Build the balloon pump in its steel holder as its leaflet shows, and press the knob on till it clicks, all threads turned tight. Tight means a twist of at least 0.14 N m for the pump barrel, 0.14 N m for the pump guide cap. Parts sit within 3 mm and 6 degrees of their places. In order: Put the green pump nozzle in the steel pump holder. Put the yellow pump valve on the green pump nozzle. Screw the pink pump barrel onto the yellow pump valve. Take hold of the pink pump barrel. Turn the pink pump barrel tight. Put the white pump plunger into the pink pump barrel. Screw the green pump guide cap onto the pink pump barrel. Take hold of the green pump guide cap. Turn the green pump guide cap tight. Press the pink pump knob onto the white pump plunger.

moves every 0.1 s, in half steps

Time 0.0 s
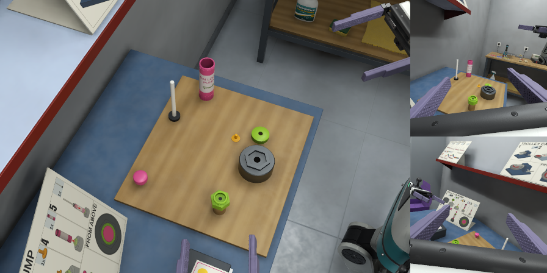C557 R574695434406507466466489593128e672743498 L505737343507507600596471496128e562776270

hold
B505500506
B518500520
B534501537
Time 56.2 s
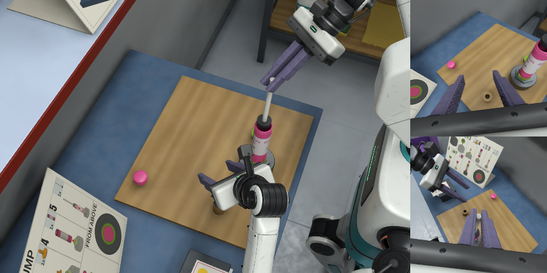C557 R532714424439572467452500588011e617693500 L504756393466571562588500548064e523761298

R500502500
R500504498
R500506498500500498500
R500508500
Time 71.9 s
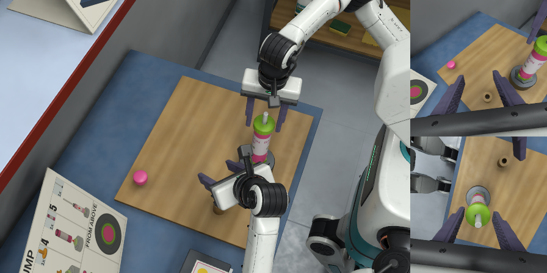C557 R535754425500600500401500513063e584695481 L504756393466571562588500548064e523761298

R500500500500398500500
R500500500502398500500e490518500
R500500500502398500500
R500500500500398498500
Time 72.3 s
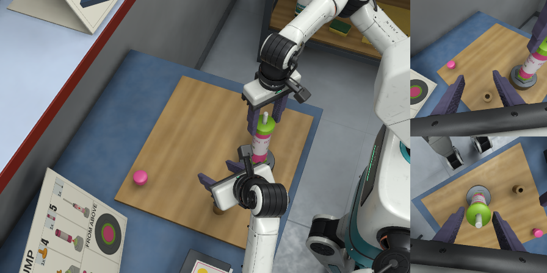C557 R535754425500600500421500439063e582700482 L504756393466571562588500548064e523761298

R500500500500400498500
R500500500500400500500e492514502
R500500498500398500500
R500500500500398500500e498504500
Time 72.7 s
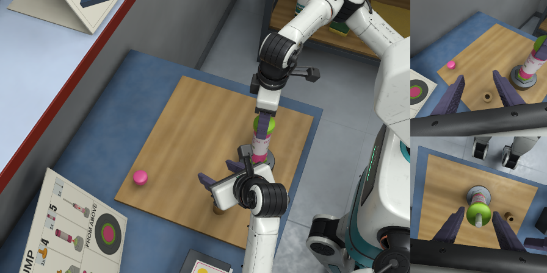C557 R535754425500600500486500401063e580704482 L504755393466571562588500548064e523761298

R500502500500406500486e504494499
R500500500500442500500
R500500500500486500500
R500500500500526500500
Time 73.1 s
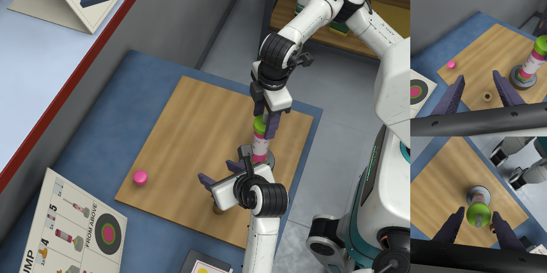C557 R535754425500600500529500404063e580703482 L504756393466571562588500548064e523761298

R500500500500556500500
R500500500500580500494
R500500500500596500500e512476498
R500500500500602500500
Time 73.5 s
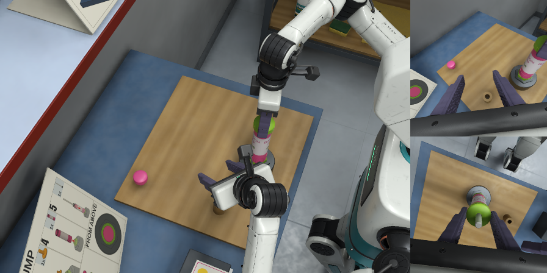C557 R535754425500600500473500404052e582700482 L504756393466571562588500548064e523761298

R500500500500604500500
R500500500500604500500
R500500500500604500500e511474496
R500500500500602500500
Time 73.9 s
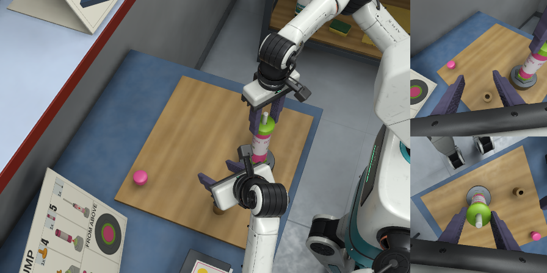C557 R535755425500600500412500452052e584695481 L504756393466571562588500548064e523761298

R500500500500602500500
R500500500500604500500
R500500500500604500500e514472489
R500500500500604500500
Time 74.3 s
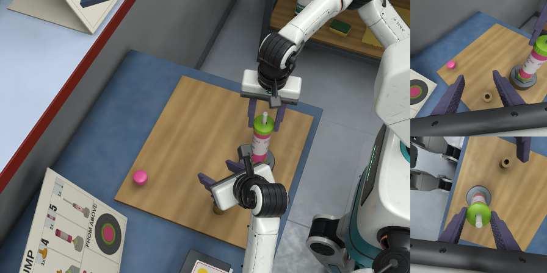C557 R535755425500600500404500528052e586690480 L504756393466571562588500548064e523761298

R500500498500604500500
R500500498502602500500
R500500500502602500500e513470485
R500500500500604502500
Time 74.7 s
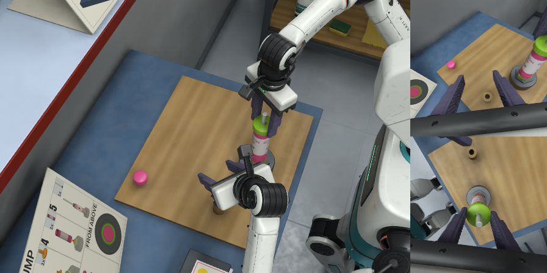C557 R535755425500600500452500588052e589684477 L504756393466571562588500548064e523761298

R500500500500604502500
R500500500500602500500e514472479
R500500500500602500500
R500500500500604500500
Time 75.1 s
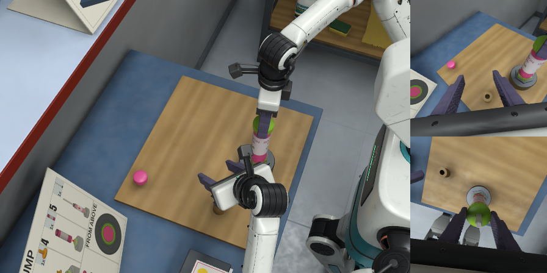C557 R535755425500600500529500596052e592678473 L504756393466571562588500548064e523761298

R500500500500604500500
R500500500500604500500e516470468
R500500500500604500500
R500500500500602500500e510480478
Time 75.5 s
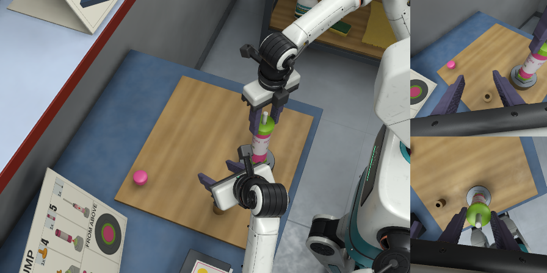C557 R535755425500600500589500546052e596672466 L504756393466571562588500548064e523761298

R498500500500602500500e504490489
R498500500500604500500e501496494
R500500500500604500500
R500500500500602500500
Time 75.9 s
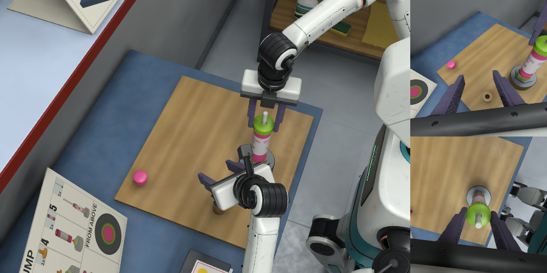C557 R535755425500600500595500470052e597669463 L504756393466571562588500548064e523761298

R500500500500596500511
R500500500500560500500
hold
R500500500500502500500
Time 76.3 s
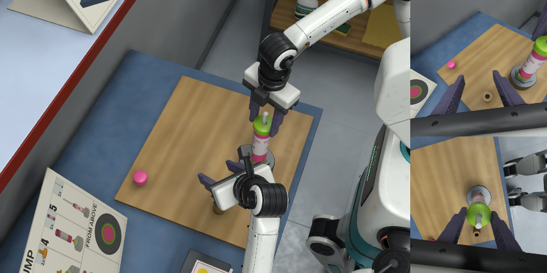C557 R535755425500600500572500430063e599666458 L504756393466571562588500548064e523761298

hold
hold
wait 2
R500500500500454500500
R500500500500408500500
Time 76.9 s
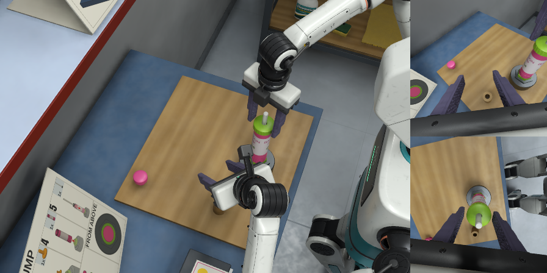C557 R535755425500600500581500441063e598667460 L504756393466571562588500548064e523761298

R500500500500394500500
R500500500500394500500
R500500500500392500500
R500500500500392500500
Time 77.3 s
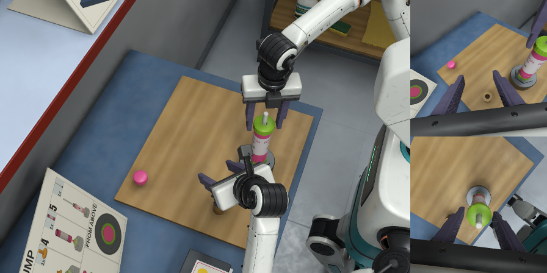C557 R535755425500600500600500508063e594674469 L504756393466571562588500548064e523761298

R500500500500394500500
R500500500500394500500e488526523
R500502500500392500500
R500502500500392500500
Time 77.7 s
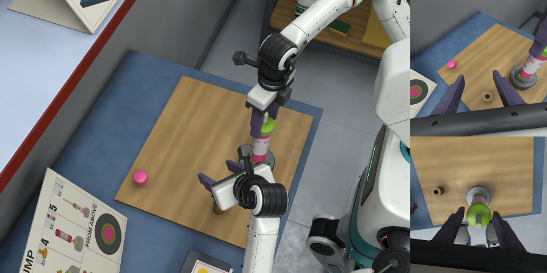C557 R535755425500600500553500585063e591680474 L504756393466571562588500548064e523761298

R500500500500394500500
R500500500500394500500e489524516
R500500500500392500500
R500500500500392500500
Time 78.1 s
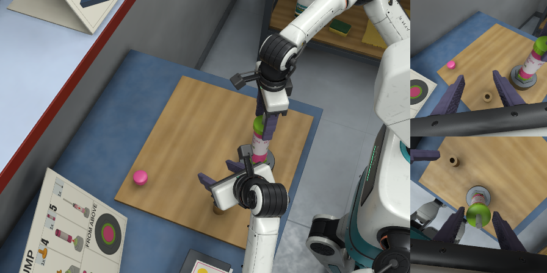C557 R535755425500600501474499597063e588687478 L504756393466571562588500548064e523761298

R500502500498394498500
R500502500500394498500e489524508
R500500500500392500500
R500498498500392500500
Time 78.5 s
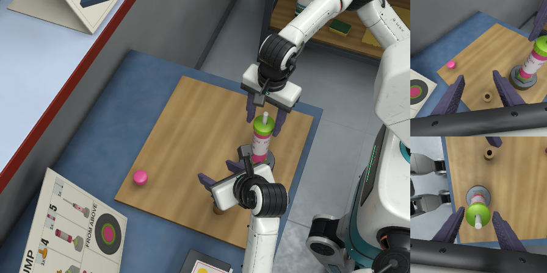C557 R535755425500600500412500547063e585693480 L504756393466571562588500548064e523761298

R500500500500394500500
R500502500500394500500e491520506
R500500500500392500500
R500500500500392500500
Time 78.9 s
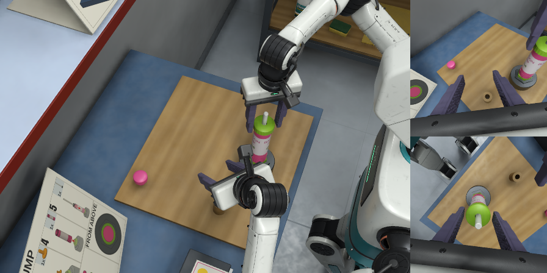C557 R535755425500600500406500467063e583698482 L504756393466571562588500548064e523761298

R500502500500394500500
R500500500500394500500e492516502
R500500500500392500500
R500500500500392500500
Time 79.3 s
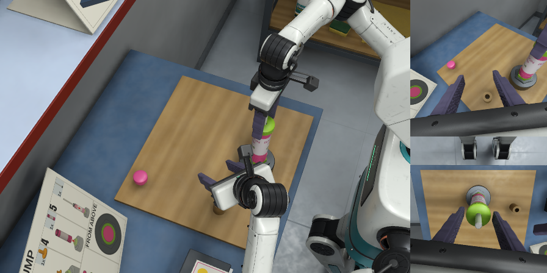C557 R535755425499600500460499409063e581703483 L504756393466571562588500548064e523761298

R500500500502392500500
R500500500502400500485e491514498
R500500500500440500500
R500500500500486500500
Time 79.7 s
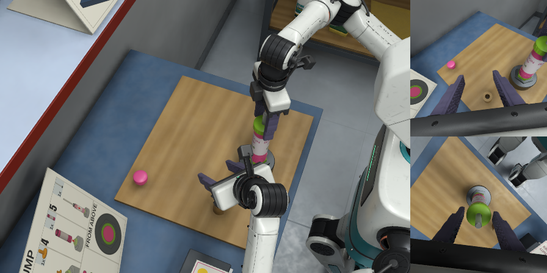C557 R534755425500600500525500403063e579706483 L504756393466571562588500548064e523761298

R500500500500526500500e510474498
R500500500500556500500
R500500500500580500500e512472498
R500502500500596500495
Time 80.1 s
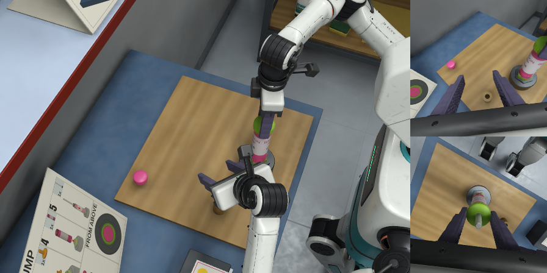C557 R535755425500600500488500401052e581701482 L504756393466571562588500548064e523761298

R500502500500602500500
R500502500500604500500
R500502500500604500500e511476494
R500502500500604500500
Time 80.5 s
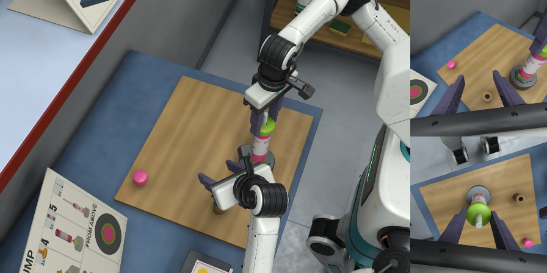C557 R535755425500600500421500439052e583696481 L504756393466571562588500548064e523761298

R500502500500604500500
R500502500500602500500e513476493
R500502500500602500500
R500502500500604500500
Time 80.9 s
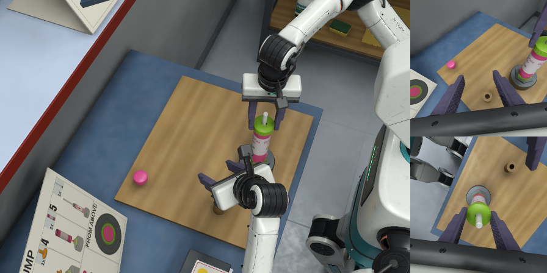C557 R535755425500600500401500513052e586691480 L504756393466571562588500548064e523761298

R500502500500604500500
R500502498500604500500
R500502498500602500500
R500502500500602500500
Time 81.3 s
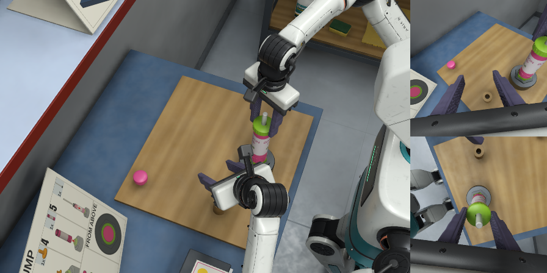C557 R535755425500600500439500580052e588687478 L504756393466571562588500548064e523761298

R500502500500604502500
R500502500500604500500
R498502500500604500500e513472483
R498502500500604500500
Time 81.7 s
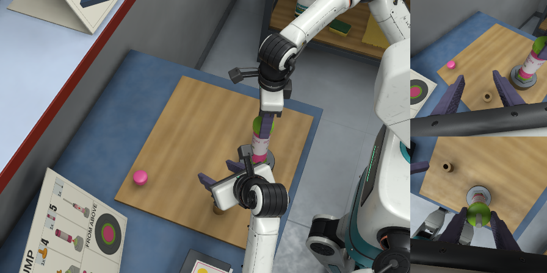C557 R535755425500600500514500599052e591681475 L504756393466571562588500548064e523761298

R500502500500602500500
R500502500500602500500
R500502500500604500500e516468470
R500502500500604500500
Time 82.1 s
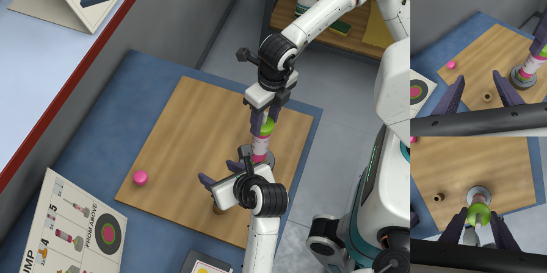C557 R535755425500600500580500559052e594675470 L504756393466571562588500548064e523761298

R498502500500602500500
R498502500502602500500
R498502500502604500500e511478471
R500502500500604500500
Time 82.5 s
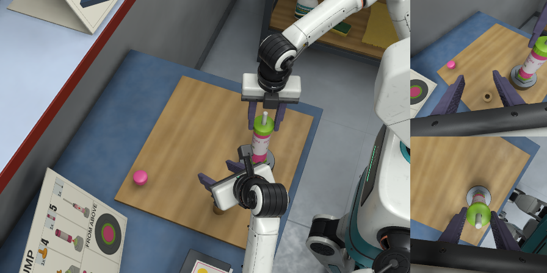C557 R535755425500600500599500485052e597669463 L504756393466571562588500548064e523761298

R500502500500602500500
R500502500500596500511
R500502500500560500500
R500502500500520500500
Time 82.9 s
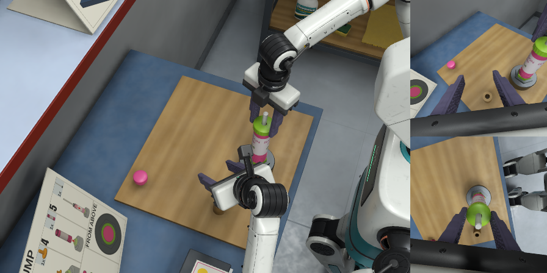C557 R535756425500600500569500428055e599665456 L504756393466571562588500548064e523761298

hold
R500498500
R500498500
hold
hold
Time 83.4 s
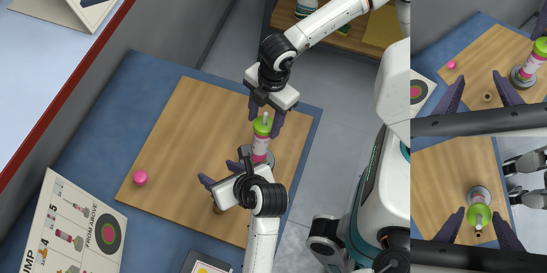C557 R535756425500600500569500427063e599665456 L504756393466571562588500548064e523761298

R500500500500454500500
R500500500500408500500
R500502500500394500500
R500500500500394500500
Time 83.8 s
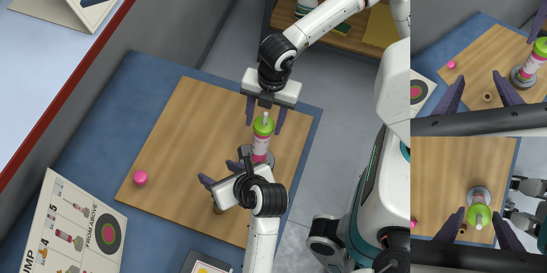C557 R535756425500600500596500474063e597669463 L504756393466571562588500548064e523761298

R500500500500392500500
R500500500500392500500e485526529
R500502500500392500500
R500500500500394500500
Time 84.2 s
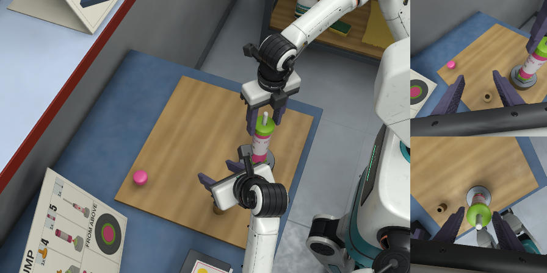C557 R535756425500600500585500553063e593676470 L504756393466571562588500548064e523761298

R500500500500394500500
R500500500500392500500
R500502500500392500500e487526519
R500502500500394500500
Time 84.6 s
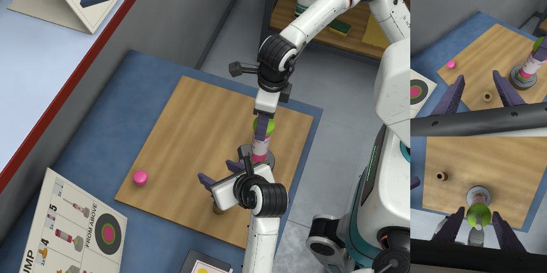C557 R535756425500600500519500598063e590682475 L504756393466571562588500548064e523761298

R500500500500392500500
R500500500500392500500
R500500500498394500500e490524512
R500500500500394498500
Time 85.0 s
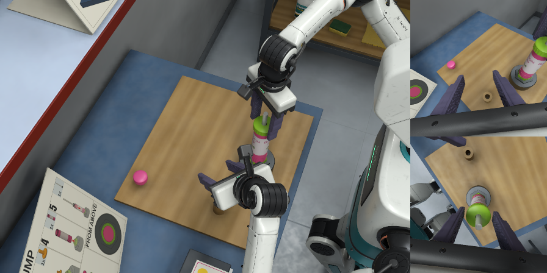C557 R535756425500600500441500581063e587688479 L504756393466571562588500548064e523761298

R500500500500392500500
R500500498500392500500
R502500500500392500500e489522508
R500500500500392500500
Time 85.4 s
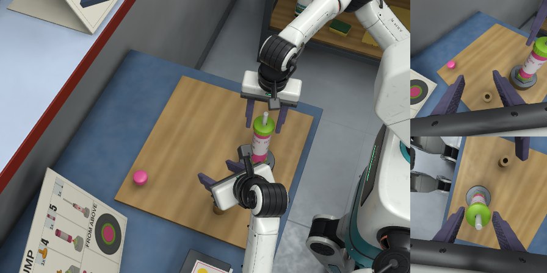C557 R535756425500600500401500511063e584694481 L504756393466571562588500548064e523761298

R500502500500392500500
R500502500500394498500e491522504
R500500500500394498500
R500500500500392500500
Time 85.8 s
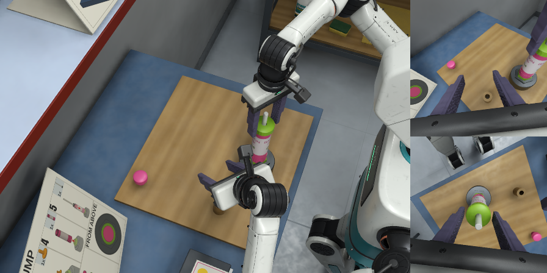C557 R535756425500600500424500435063e582699482 L504756393466571562588500548064e523761298

R500500500500392500500
R500500500500392500500e492516502
R500500500500392500500
R500500500500400500500
